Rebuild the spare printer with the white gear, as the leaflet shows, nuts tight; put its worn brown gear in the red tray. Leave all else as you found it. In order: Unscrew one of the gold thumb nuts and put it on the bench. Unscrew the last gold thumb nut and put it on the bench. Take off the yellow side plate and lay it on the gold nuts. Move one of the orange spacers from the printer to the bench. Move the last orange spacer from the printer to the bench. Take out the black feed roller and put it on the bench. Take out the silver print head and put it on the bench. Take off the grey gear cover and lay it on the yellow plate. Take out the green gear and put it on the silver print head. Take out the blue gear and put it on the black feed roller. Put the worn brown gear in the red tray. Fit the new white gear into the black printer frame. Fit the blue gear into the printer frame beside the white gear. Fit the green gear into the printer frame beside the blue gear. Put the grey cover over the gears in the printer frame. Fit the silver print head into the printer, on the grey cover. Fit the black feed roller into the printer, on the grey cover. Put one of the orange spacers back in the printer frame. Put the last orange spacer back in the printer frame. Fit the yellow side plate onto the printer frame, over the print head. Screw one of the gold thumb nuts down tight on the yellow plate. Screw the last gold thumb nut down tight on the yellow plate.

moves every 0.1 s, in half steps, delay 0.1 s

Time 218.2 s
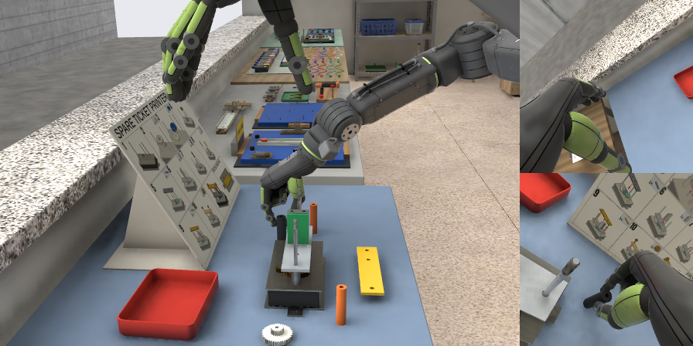C520 R506615513497600501401497511005t516533624i516560625m506545563r489543556l478542551e600540531 L495526390500600499600500495096t515512623i521394624m504394625r487393622l472396602e550511327

Rt500501500i500499500
Rt500498500i500502500
R502498497t500496500i500504500
Rt500489500i500511500m500500502r500499502l500499501
Rt500483500i500517499m500497504r501496503l501498505
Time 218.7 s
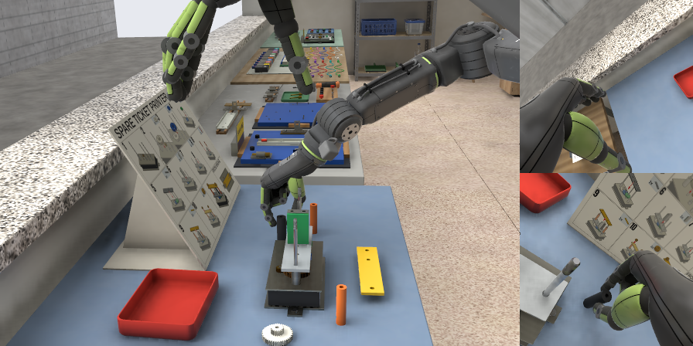C520 R506615513497600500401497511012t515528624i516565626m506545563r489543556l478542551e600540531 L495526390500600499600500495096t515512623i521394624m504394625r487393622l472396602e550511327

Rt500487500i500513499m500500505r500499505l500499503
Rt500493500m500500506r500499503l501498505
Rm500500506r500501505l500500503
Rm500500506r500499505l501500502
R501486498m500500504r500499505l501500502
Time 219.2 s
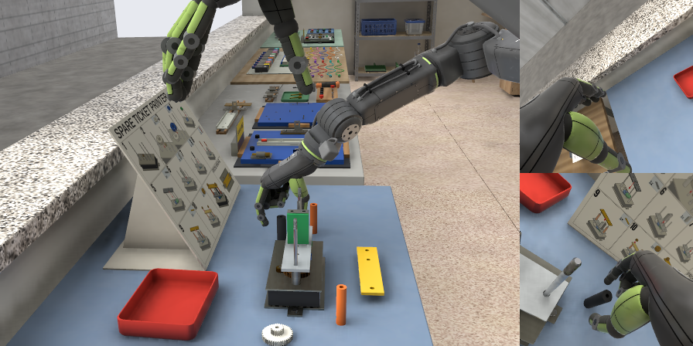C520 R506615512497600500401497511031t515515624i516578625m506544571r490541562l478540557e600540531 L495526390500600499600500495096t515512623i521394624m504394625r487393622l472396602e550511327

R501466498r500500502
R501442498r500500501e509480501
R501424498l500499501
R504416486
R509420463
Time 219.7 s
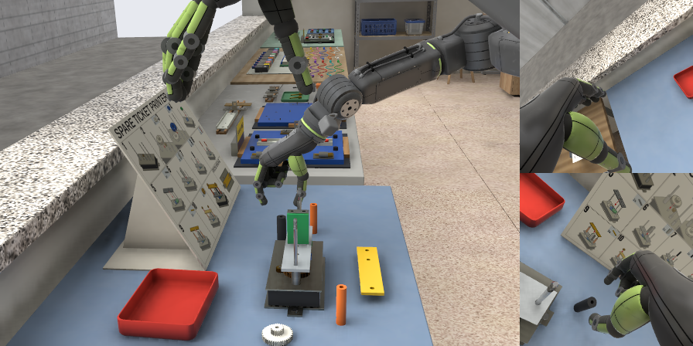C520 R506599512497600501401497511031t515515624i516578625m506544574r490540566l479539559e603536532 L495526390500600499600500495096t515512623i521394624m504394625r487393622l472396602e550511327

R513430440
R516440421501500498500
R518448410499500497500
R519452408499500497500e471472487
R518464413
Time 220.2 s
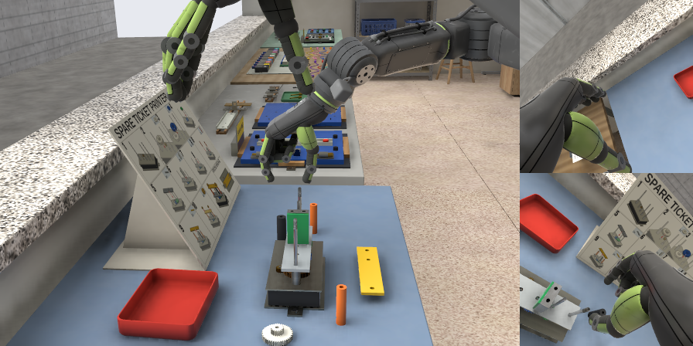C520 R510584491498600501401498511031t515515624i516578625m506544574r490540566l478539559e600531531 L495526390500600499600500495096t515512623i521394624m504394625r487393622l472396602e550511327

R516484423499500497500i499500501
R512510446
R507534474
R504544493
R503542499
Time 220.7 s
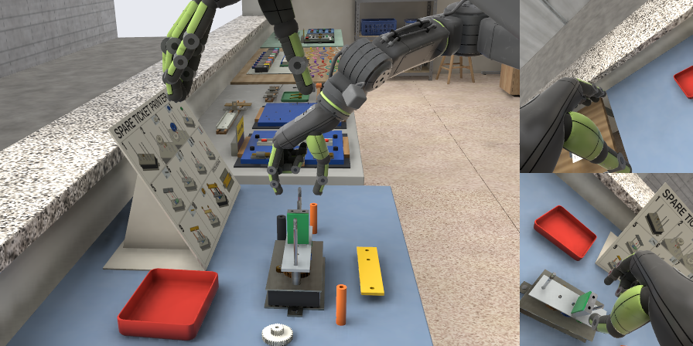C520 R513587479500600500401500511031t515515624i515578626m506544574r490540566l478539559e594530528 L495526390500600499600500495096t515512623i521394624m504394625r487393622l472396602e550511327

R503530499
hold
hold
hold
hold
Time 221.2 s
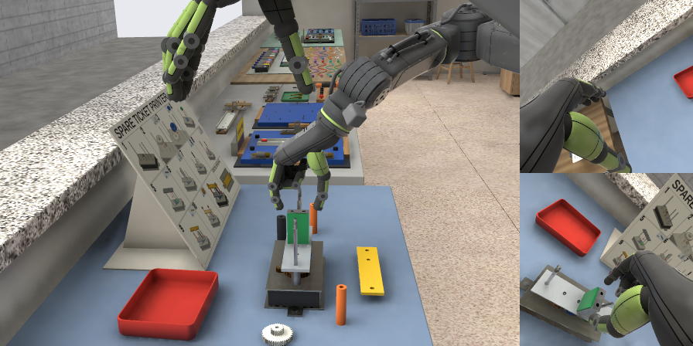C520 R513592479500600500401500511031t515515624i515578626m506544574r490540566l478539559e594532528 L495526390500600499600500495096t515512623i521394624m504394625r487393622l472396602e550511327

R501510498
R501524498
R503526499500498500500
R503518499
R501508498
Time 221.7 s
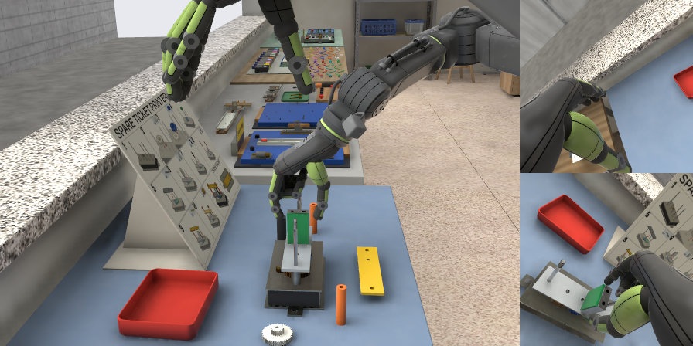C520 R513597480500600500400500510031t515515624i515578626m506544574r490540566l478539559e593534528 L495526390500600499600500495096t515512623i521394624m504394625r487393622l472396602e550511327

hold
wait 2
Rt499505500i500494500
hold
Rt500505500i500493500
Rt500504500i500493500
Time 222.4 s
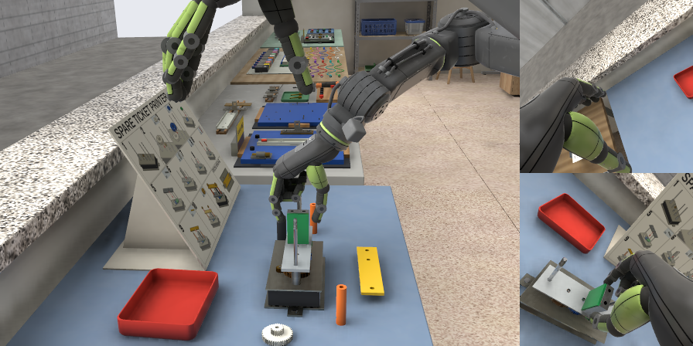C520 R512598479500600500400500510026t515518624i515574626m506544574r490540566l478539559e593534528 L495526390500600499600500495096t515512623i521394624m504394625r487393622l472396602e550511327

Rt500504500i500493500
Rt500504500i500493499
Rt500502500i500495499
Rt501507499i501491498m500500499r500500499l501500499
Rt501513497i502487496m500500497r500500497l501500497
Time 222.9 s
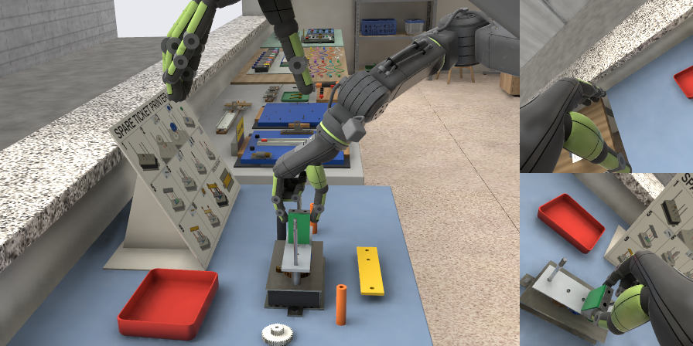C520 R512598479500600500400500510021t515521625i515568626m506544574r490540566l478539559e593534528 L495526390500600499600500495096t515512623i521394624m504394625r487393622l472396602e550511327

Rt501514497i502486496
R504486498t501515497i502485496m500500497r500500497
R504464498m500500497r500500497l501501497e501482498
R501446498m500500497
R501436498m500500497r500500497
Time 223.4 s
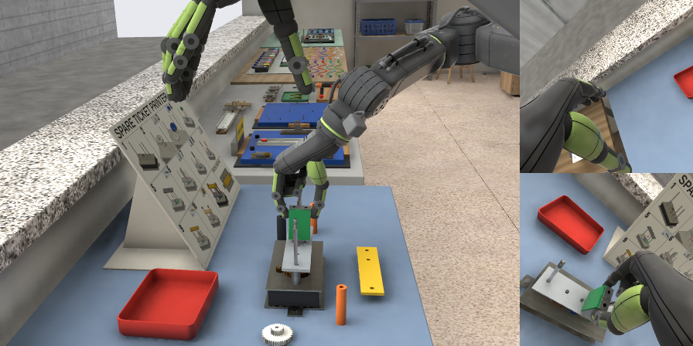C520 R513593480500600500401500510019t515521625i515567625m507544569r490540561l479539555e594531528 L495526391500600499600500495096t515512623i521394624m504394625r487393622l472396602e550511327

R502434497m500500497r500501497l500500498
R502434497
R503434499501502498500i502486497m500500497r500501498l500501498
R503434502501504498500
R509448515502512501500m500500497r500501498l500501499
